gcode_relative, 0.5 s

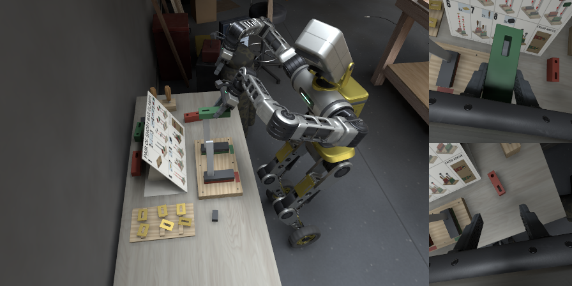R 386 -358 328, 40 -15 -91, -34 -94 0, 61. L 468 -104 285, 57 -10 -81, -17 -99 0, 42. Base. Camera 726 796 1102, -18 -65 -74, -96 28 -1

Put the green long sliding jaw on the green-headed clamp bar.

T2 G91 G1 X0.2 Y-0.3 Z-103.3 A0.0 B0.0 C0.0 S31.5
